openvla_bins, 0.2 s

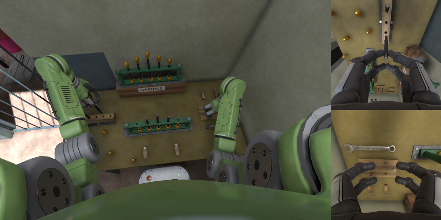R 274 20 843, 0 44 90, -99 13 -6, 41, tips 19 -28 131, 18 29 131, -18 28 131, -18 -28 131. L -349 -44 747, 14 40 90, -14 -90 42, 5, tips 18 11 146, 18 -10 146, -18 -5 145, -18 5 145. Base. Camera 886, 0 -43 -90

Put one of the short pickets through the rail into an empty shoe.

128 128 128 128 128 128 82 128 128 128 128 128 128 128 128 128 128 128 128 145 122 122 128 128 128 0 128 128 128 128 128 128 128 128 128 128 128 128 128 128 128
